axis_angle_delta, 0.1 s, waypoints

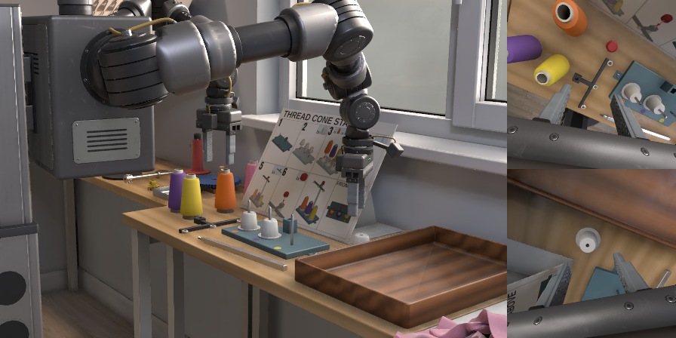R 609 -134 104, 0 0 -100, -75 -66 0, 64. L 458 228 166, 0 0 -100, 39 -92 0, 60. Base. Camera -324 -1345 482, 48 86 -19, 87 -49 1

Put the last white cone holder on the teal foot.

right position: 1.2 -0.7 -2.0; rotation: 0.01 -0.08 -1.00 3.1
left position: 0.0 0.0 0.0; rotation: 0.31 0.00 0.95 0.4
base: 0.0 0.0 0.0
